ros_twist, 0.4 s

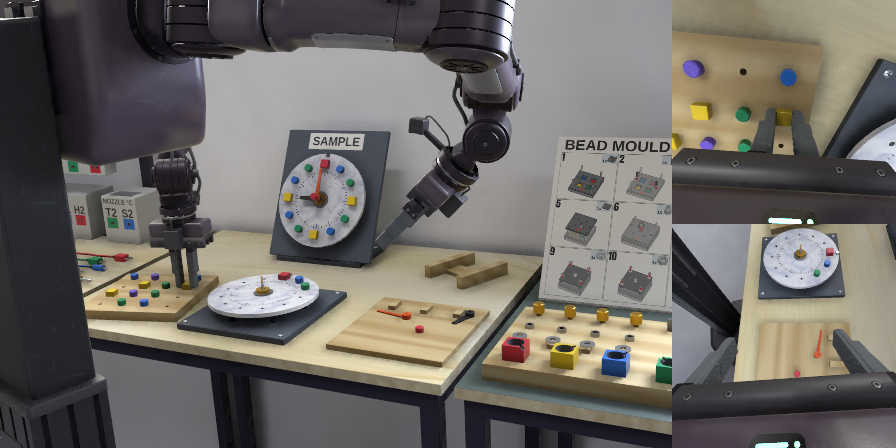R 411 -188 189, -28 64 -72, 92 40 0, 110. L 308 280 34, 0 -1 -100, 53 -85 0, 18. Base. Camera -530 -1083 571, 65 71 -27, 73 -68 -7

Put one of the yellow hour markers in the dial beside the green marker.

right_twist: {linear: {x: 0.000, y: 0.000, z: 0.000}, angular: {x: 0.00, y: 0.00, z: 0.00}}
right_gripper: {position: 0.110}
left_twist: {linear: {x: 0.000, y: 0.000, z: 0.016}, angular: {x: 0.00, y: 0.00, z: 0.00}}
left_gripper: {position: 0.000}
cmd_vel: {linear: {x: 0.000, y: 0.000}, angular: {z: 0.000}}
